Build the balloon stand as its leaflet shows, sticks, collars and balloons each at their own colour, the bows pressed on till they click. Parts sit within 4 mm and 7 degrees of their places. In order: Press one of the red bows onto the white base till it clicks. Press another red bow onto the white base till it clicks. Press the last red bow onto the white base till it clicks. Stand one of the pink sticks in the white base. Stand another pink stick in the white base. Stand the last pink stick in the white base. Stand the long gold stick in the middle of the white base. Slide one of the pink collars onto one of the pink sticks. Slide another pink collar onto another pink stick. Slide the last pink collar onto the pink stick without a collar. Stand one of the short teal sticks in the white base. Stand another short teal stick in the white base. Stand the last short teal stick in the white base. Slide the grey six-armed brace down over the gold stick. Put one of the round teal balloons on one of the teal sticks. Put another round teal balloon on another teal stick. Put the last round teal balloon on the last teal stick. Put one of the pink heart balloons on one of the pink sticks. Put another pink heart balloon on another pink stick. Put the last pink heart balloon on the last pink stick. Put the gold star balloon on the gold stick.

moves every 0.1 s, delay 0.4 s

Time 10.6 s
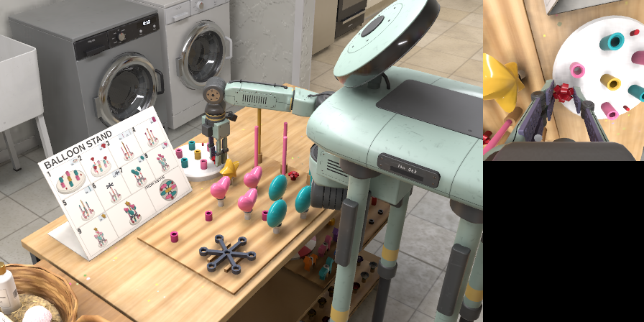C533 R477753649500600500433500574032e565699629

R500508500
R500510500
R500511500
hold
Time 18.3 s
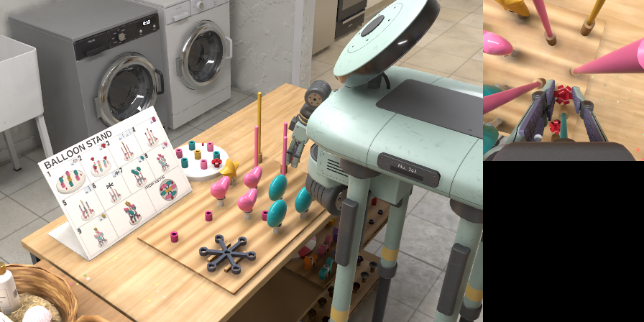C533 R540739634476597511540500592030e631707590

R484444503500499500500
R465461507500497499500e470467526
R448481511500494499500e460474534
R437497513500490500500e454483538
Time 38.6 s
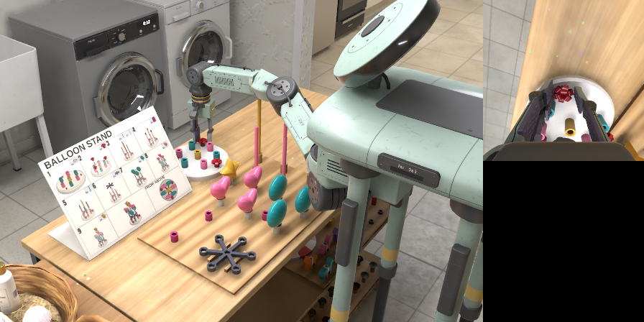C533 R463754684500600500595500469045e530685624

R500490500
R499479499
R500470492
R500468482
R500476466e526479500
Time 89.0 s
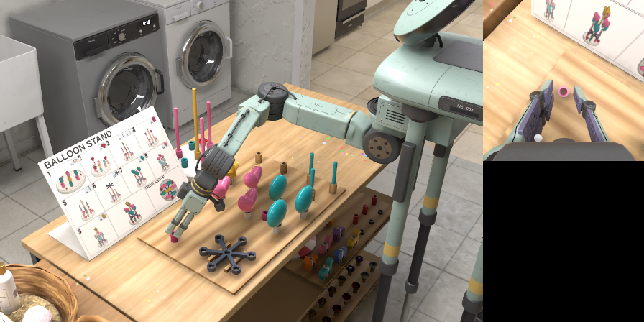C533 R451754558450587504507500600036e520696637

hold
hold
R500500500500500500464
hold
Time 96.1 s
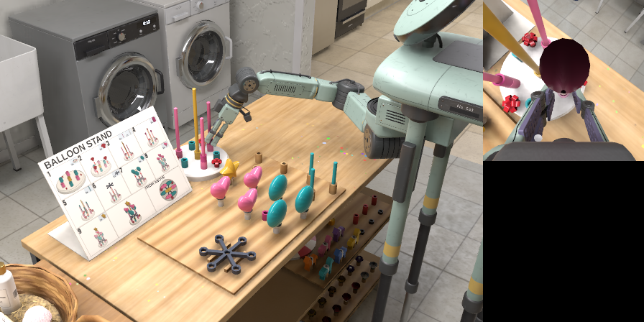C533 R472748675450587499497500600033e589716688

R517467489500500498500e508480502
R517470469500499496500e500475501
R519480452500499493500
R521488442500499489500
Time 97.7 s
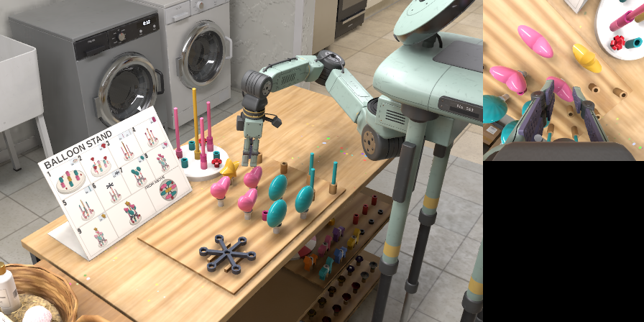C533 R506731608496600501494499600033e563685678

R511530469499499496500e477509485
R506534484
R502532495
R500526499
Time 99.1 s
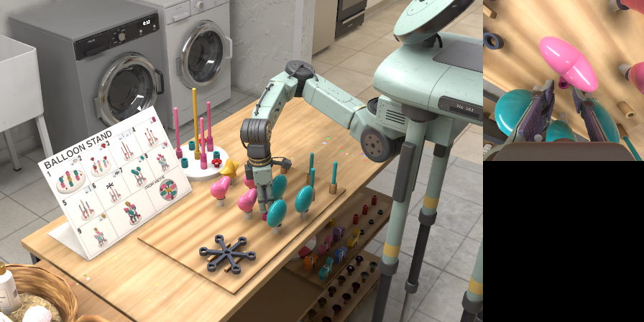C533 R515750582512599501493500600033e543689665

R500505500
hold
hold
hold
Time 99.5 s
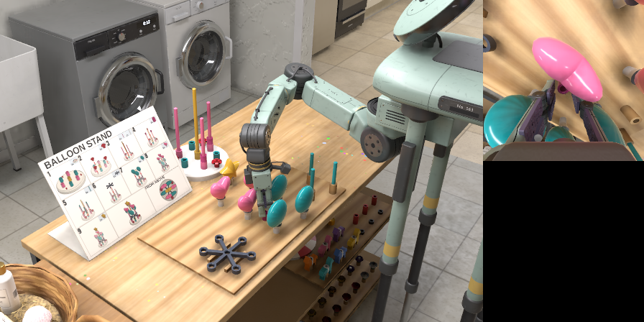C533 R515756582512599501494500600030e542692665

R500500500500500500470
hold
hold
hold
hold
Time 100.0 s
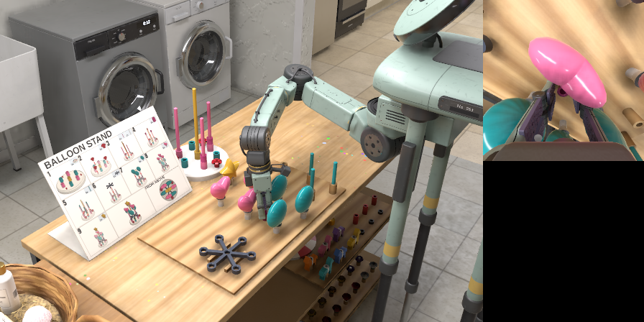C533 R515756582512599501494500600030e542692665

hold
hold
hold
R500495500e501493499
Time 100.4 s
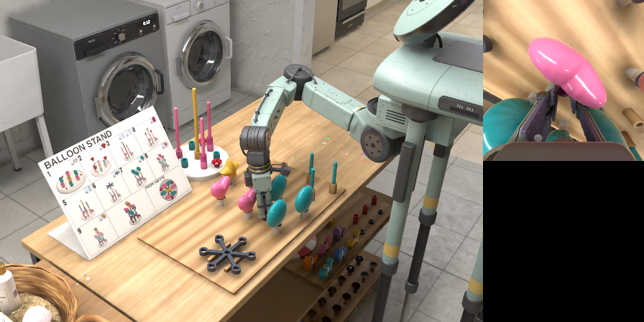C533 R515756582512599501494500600020e542692665

R500484500
R500472500
R500463500
R496457500
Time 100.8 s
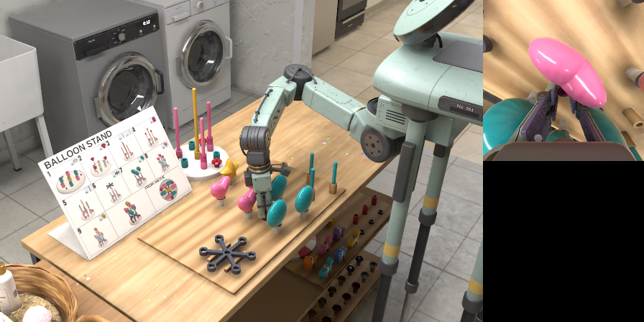C533 R515756582512599501494500600019e542691665

R489451501e502477494
R474457502e496480489
R456475503e487490484
R442492504500501500500
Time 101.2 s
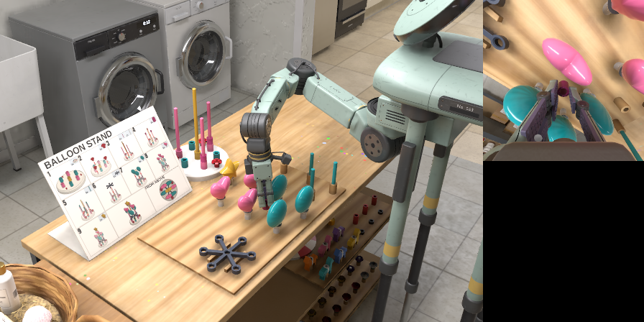C533 R514742582512599501494500600019e543685665

R437504505
R437509506
R437512506501501501500e476508474
R438515505e477508472
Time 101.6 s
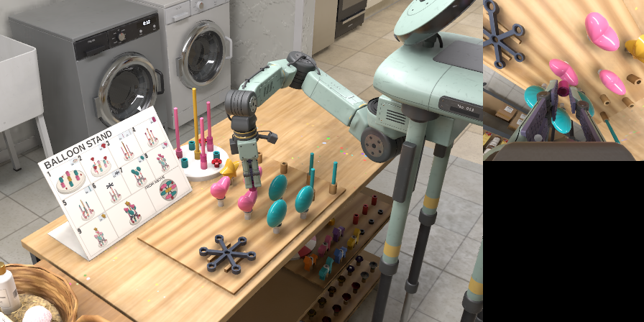C533 R499730583513599500494501600019e539681659

R439517505e476510469
R445521504500501502500e479512471
R453524504
R463528503
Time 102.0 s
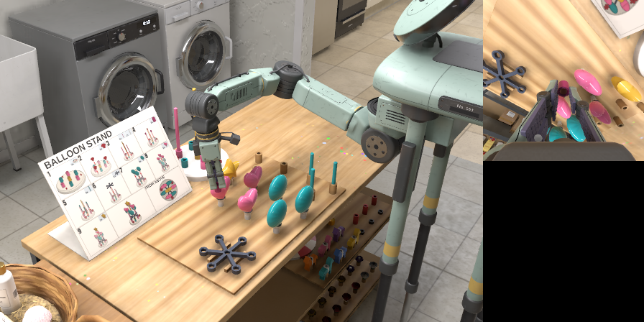C533 R473734586514599500495500600019e529684648

R475531502
R486530501
R494525501
R498520500
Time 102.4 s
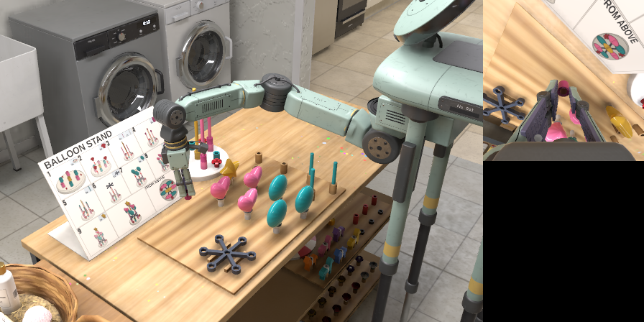C533 R454743587513599500496501600019e521690636

R500514500
R500510500
R500507500
R500504500
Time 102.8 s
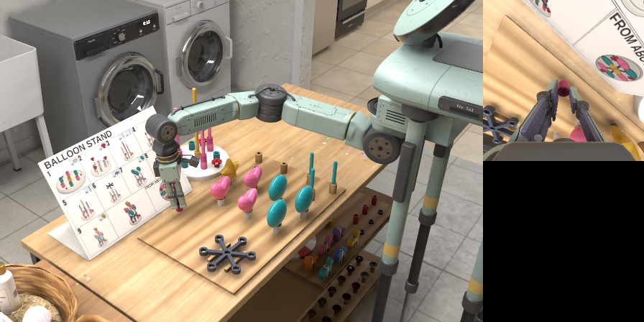C533 R450753587512599500496500600019e519696635

hold
hold
R500500500500500500517
hold
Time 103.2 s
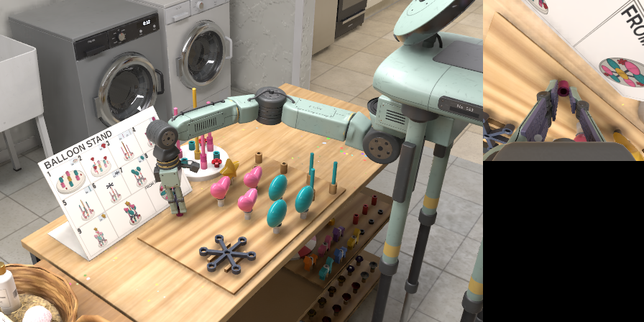C533 R450756587512599500496500600019e519698635

hold
hold
hold
hold
R500500500501501501500
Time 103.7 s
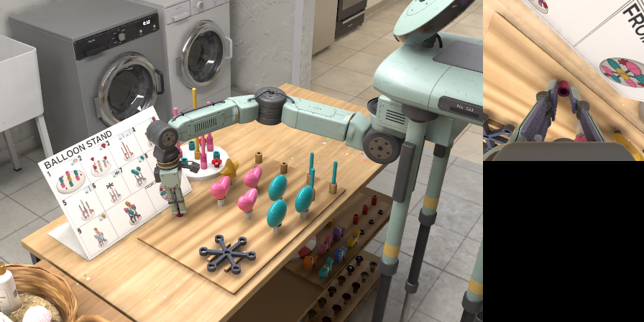C533 R450756587512599500496500600027e519698635

R501501500503504507500e507491511
R502501500504508513500
R503501500504510517500
R503502499504511518500
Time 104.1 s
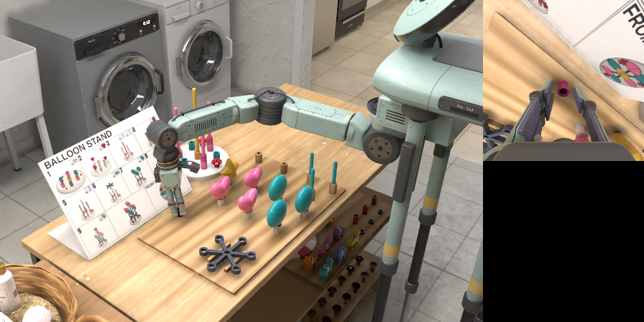C533 R450756587512599500496500600037e519698635

R502502499504510517500
R502502499503510518500
R501502500502510518500
R502502500502510518500
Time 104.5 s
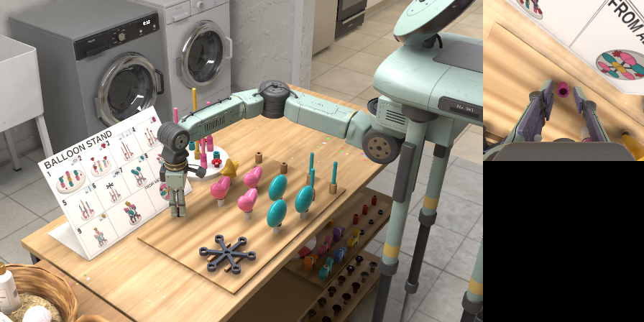C533 R451757587493600505508495600037e524694644

R501501499501510518500e507492508
R501502499500509517500
R501501500500506511500
R501501501500502504500
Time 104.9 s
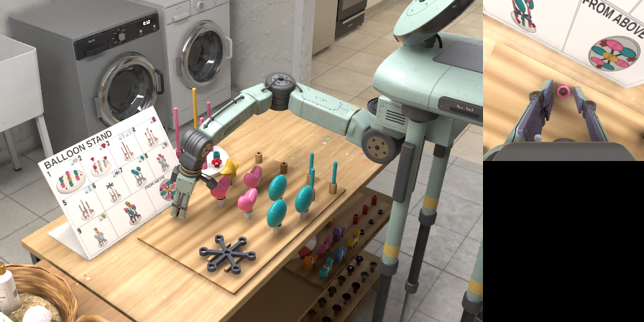C533 R452758587469594513524495597037e528691649

hold
hold
R500500499500500500464
hold
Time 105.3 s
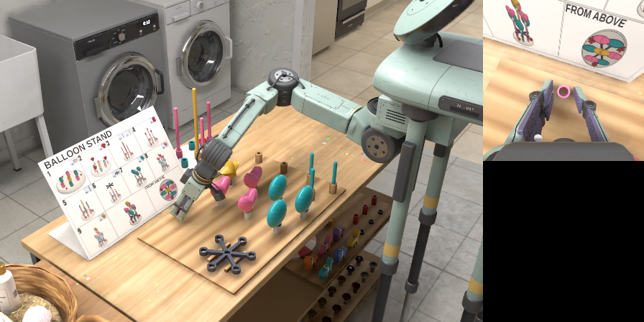C533 R452758587453587517535500594037e530690651

R500500500
hold
hold
hold
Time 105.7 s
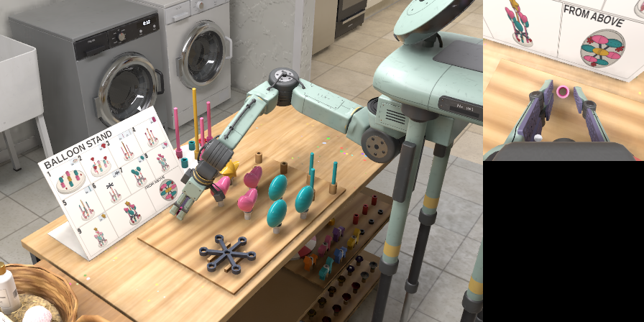C533 R452758587453586517535501594033e530690651

hold
hold
R500498500
R500490500
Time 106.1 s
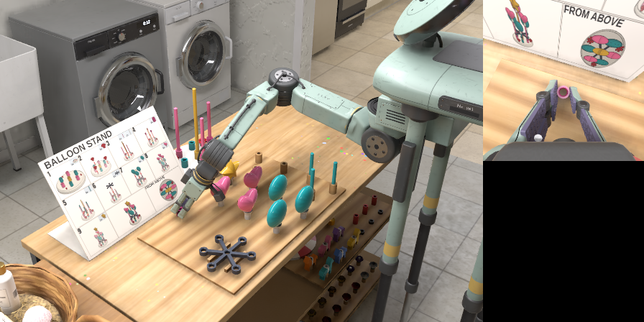C533 R452758587453586517535500594021e530690651

R500479502
R502468507500501499500e508481503
R505462514500502499500
R509458526500507499500
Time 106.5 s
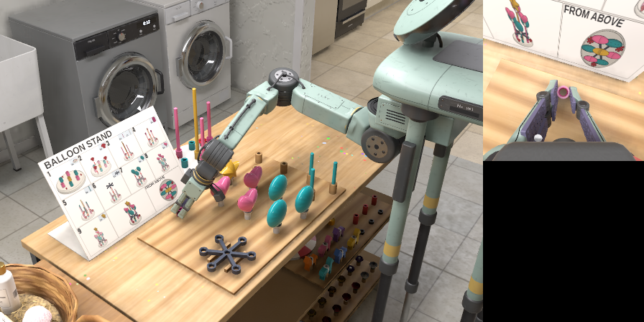C533 R452758587453586517535500594020e530689651

R512459536499511498500
R514462543499515498500e521491519
R515464548499518498500e521495519
R514466551499519498500e521492516
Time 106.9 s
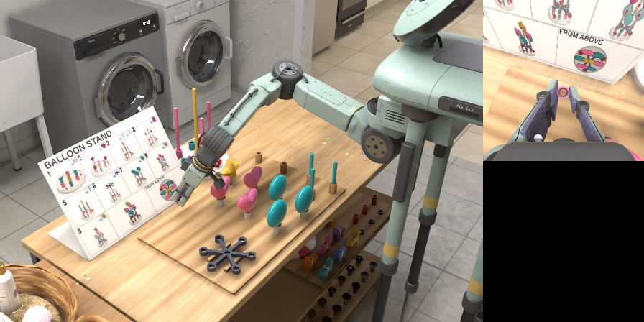C533 R454744591454587518537500593020e535681654

R510465553500519498500e521486512
R504465553501519498500e517483506
R498465552501519499500e511484501
R490465552501519500500e505485496
